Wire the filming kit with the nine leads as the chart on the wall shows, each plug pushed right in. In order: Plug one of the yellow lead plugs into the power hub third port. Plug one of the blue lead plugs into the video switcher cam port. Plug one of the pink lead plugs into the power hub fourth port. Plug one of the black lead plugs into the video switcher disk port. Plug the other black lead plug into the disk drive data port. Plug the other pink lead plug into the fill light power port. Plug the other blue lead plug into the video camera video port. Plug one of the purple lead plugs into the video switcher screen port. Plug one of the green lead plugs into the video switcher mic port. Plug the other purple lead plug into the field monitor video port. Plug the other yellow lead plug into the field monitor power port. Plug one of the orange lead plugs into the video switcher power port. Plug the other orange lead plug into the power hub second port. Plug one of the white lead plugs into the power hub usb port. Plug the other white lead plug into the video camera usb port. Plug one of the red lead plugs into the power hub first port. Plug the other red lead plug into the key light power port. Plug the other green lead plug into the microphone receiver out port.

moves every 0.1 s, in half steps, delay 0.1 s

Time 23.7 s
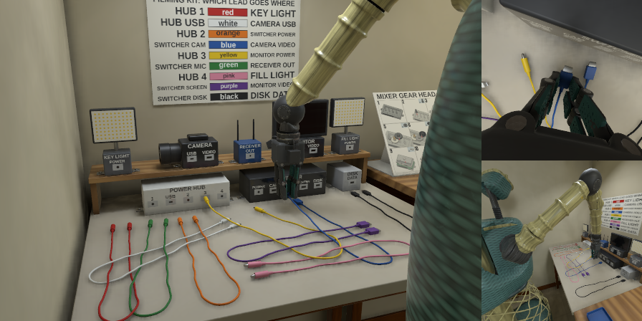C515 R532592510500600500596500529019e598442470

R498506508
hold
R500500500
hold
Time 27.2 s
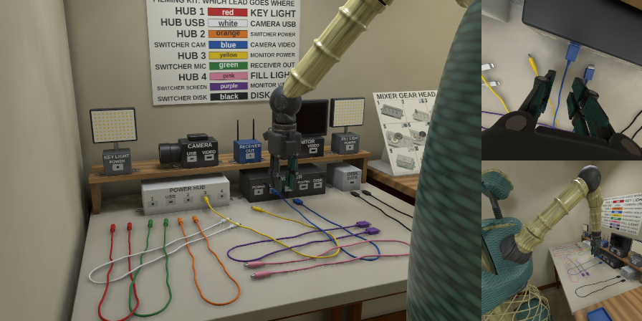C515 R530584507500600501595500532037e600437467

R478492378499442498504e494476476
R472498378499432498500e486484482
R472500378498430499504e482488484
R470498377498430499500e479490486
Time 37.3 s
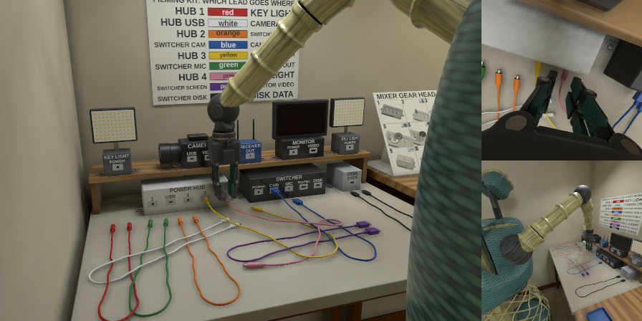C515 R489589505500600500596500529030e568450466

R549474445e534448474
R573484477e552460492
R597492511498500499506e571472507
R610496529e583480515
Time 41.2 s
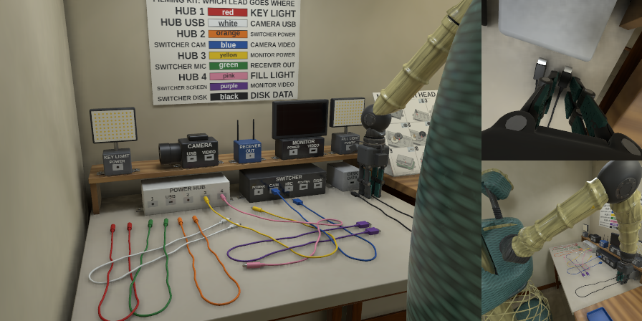C515 R602602535500600500596500529024e651452475

R501504498500500500490
R499504498500500500490
R499504498500500500490
hold
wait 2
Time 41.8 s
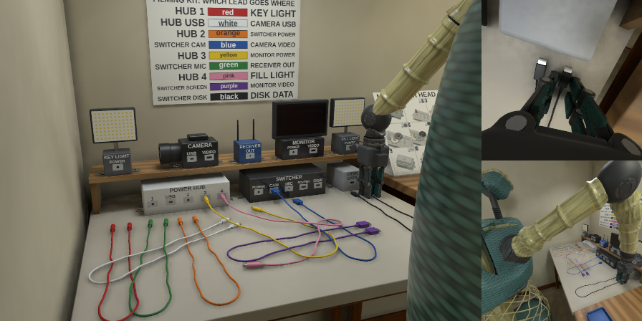C515 R602602535500600500596500529024e651452474

hold
R500504500500500500492
R500502500500500500492
R500502500500500500492
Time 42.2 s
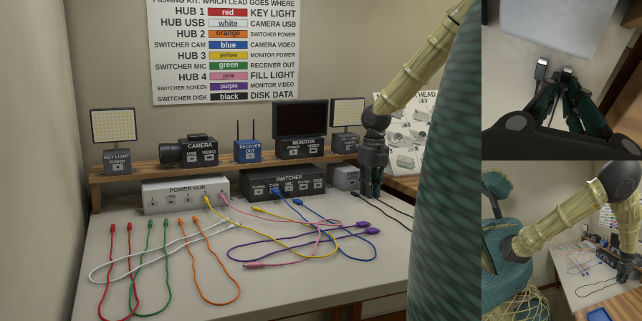C515 R602602535500600500596500529015e651452474

hold
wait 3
R501482496
R503460488
R505430483e522458465
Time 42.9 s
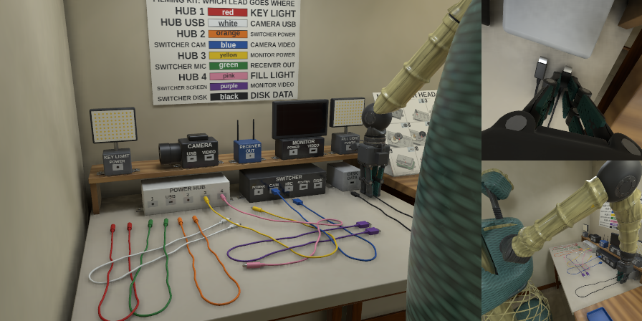C515 R602599535500600500596500529015e651451474

R506412477e529450454
R505406474e529448448
R503412476e524452451
R492432477e513462462
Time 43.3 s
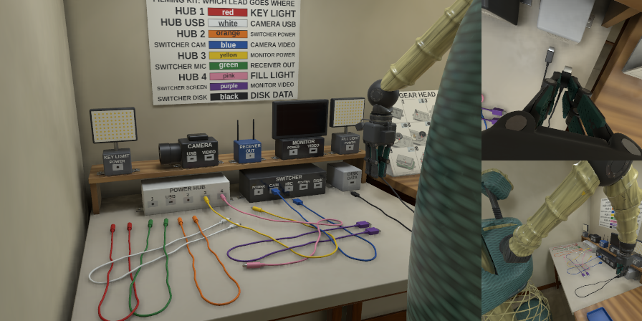C515 R603581530500600500596500529015e657441464

R476454475e494470476
R450490471e466482497
R426520469e441494517
R412540465e423502528
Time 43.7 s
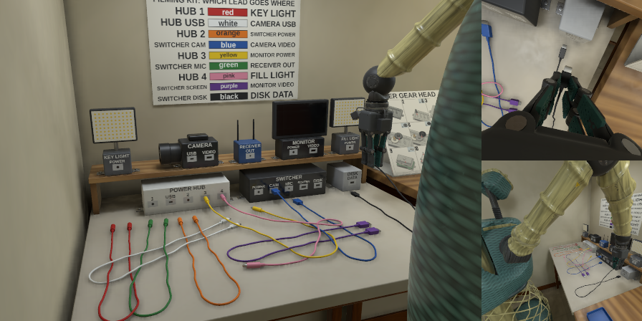C515 R595574524500600500596500529015e656434459

R406546465e417506531
R408550472e414514534
R415552484e419524536
R436550507e438532535
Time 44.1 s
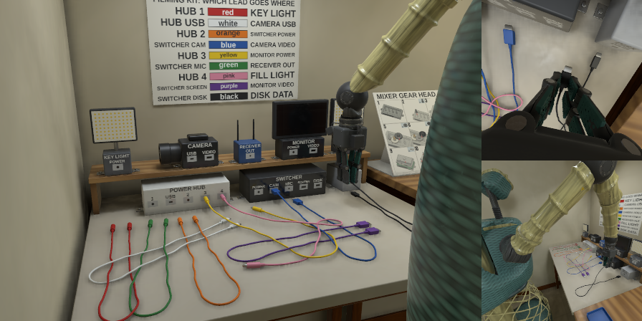C515 R576585518501600500596499529015e636435465

R458544524e462538533
R478530525
R492518521
R497506512
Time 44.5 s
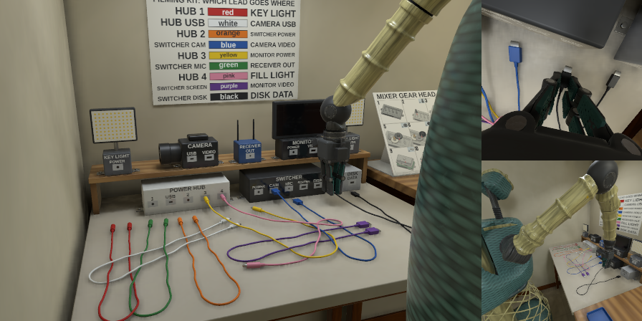C515 R568594522500600499596500529015e626442472

hold
hold
hold
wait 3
R489498511
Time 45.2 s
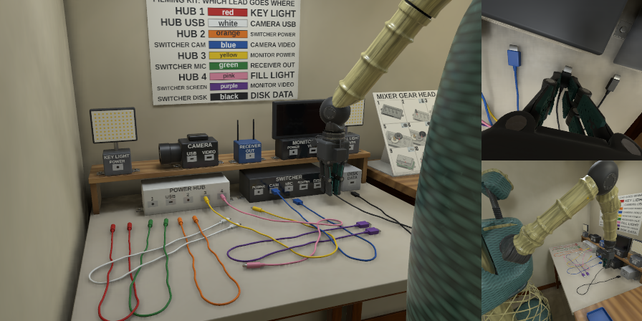C515 R567594523500600500596500529015e626443473

R479498521
R481500524
R487500523
R492498521
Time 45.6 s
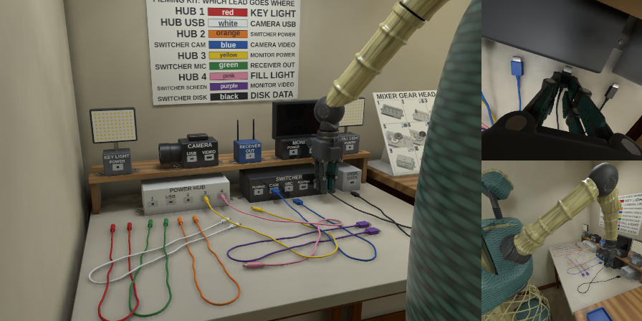C515 R564594528500600499596500529015e624445475

R495498517
R495498519
R492500523
R493500519
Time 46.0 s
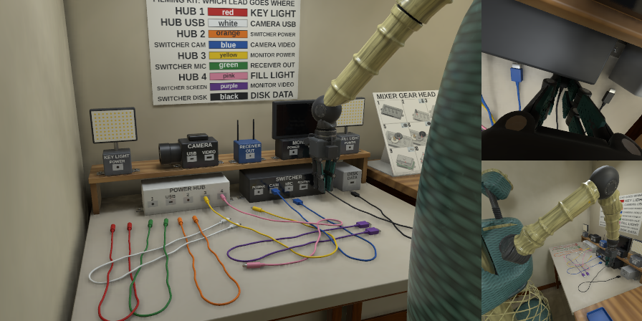C515 R563594531501600499596500529015e623448476

hold
hold
R498500508
R499500504504500501513
hold
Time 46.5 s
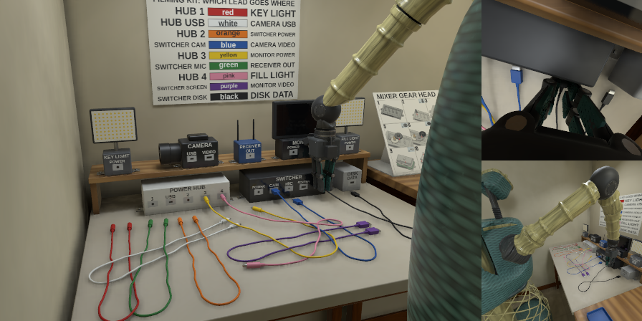C515 R563594531500600499596500529015e623448477

hold
hold
R501496496e508500500
R502482492
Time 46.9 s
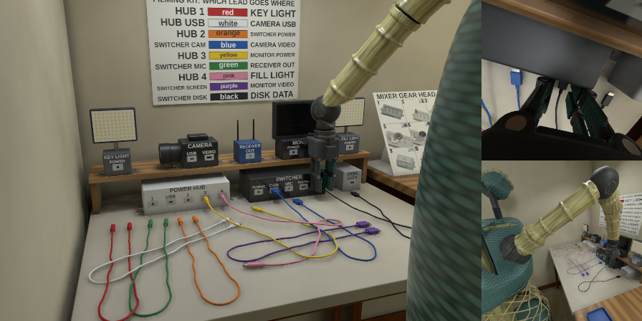C515 R563594532500600500596500529028e622448476

R505468483500500500505
R509458459
R519458441500500500506
R530464436e534454462
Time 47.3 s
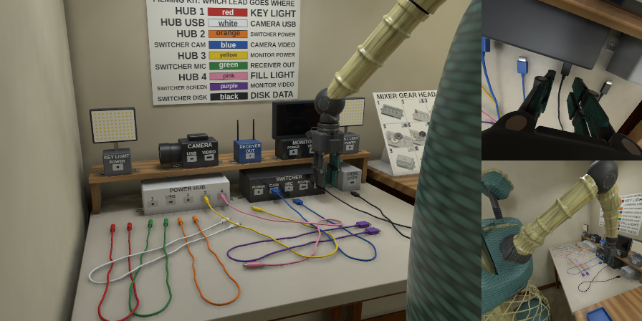C515 R565587526500600500596500529035e626442473

R545472444500498500515e543462464
R567484475e559480475
R585492509498496499500e572502487
R584508540e569524505
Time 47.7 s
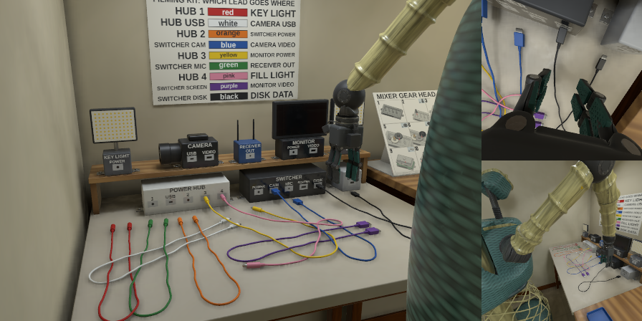C515 R577582517500600501595500530050e635434465

R573520560499496498500e555538520
R546526565
R521528558
R507522541
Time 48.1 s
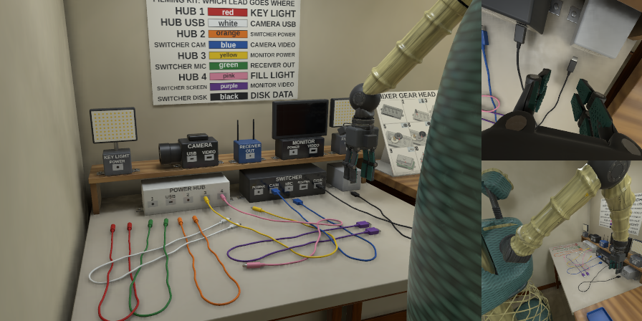C515 R590587529500600499595500532050e648441468

R503512526
R501504513
hold
hold
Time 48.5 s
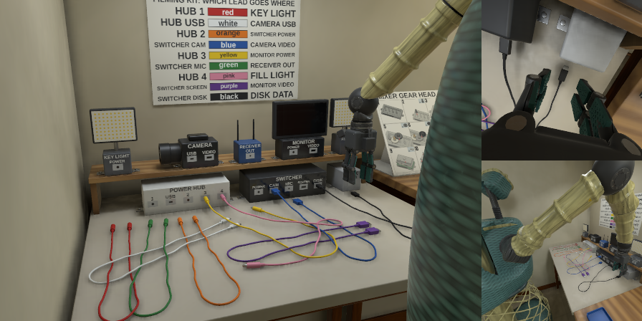C515 R591589535500600499595500532050e647446471

hold
R502518494500502500474
R503538488500506500500
R503548490e489520516
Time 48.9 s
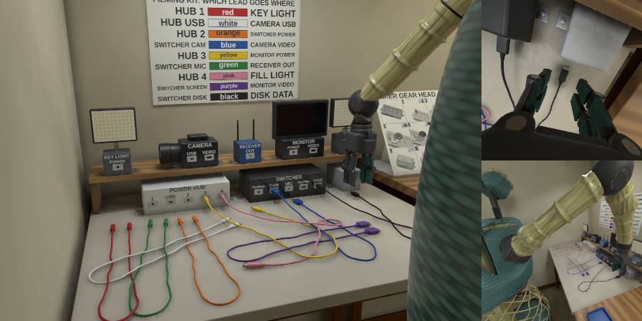C515 R591592534500600499595500531042e646446472

R502546494502504501500
R501538496
R498522499
R498510499
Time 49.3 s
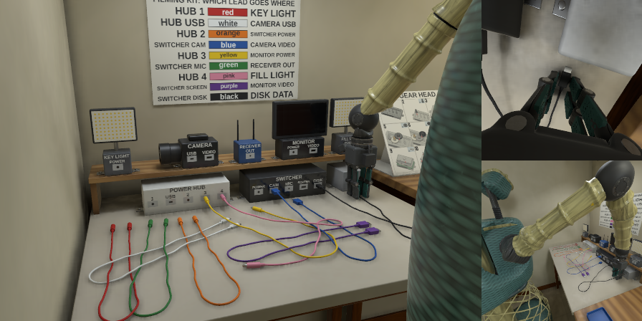C515 R592601533500600500596500529024e643450475

hold
hold
R500504500500500500490
R500504500500500500490
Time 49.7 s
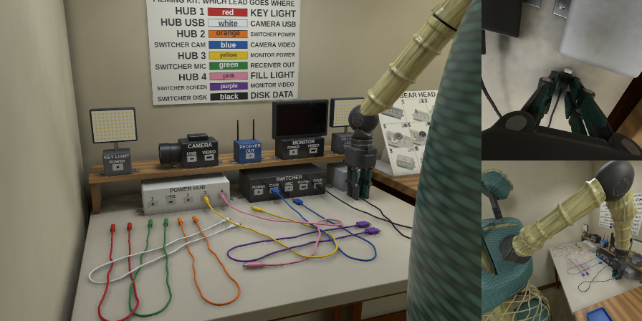C515 R592602533500600500596500529024e643451476

R500504500500500500490
R500502500500500500484
hold
hold
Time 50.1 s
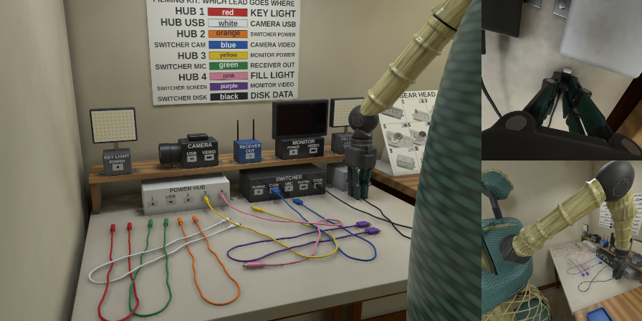C515 R592602533500600500596500529015e643451476

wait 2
R502484494
R503466490
R504448487
R507442481e527466470
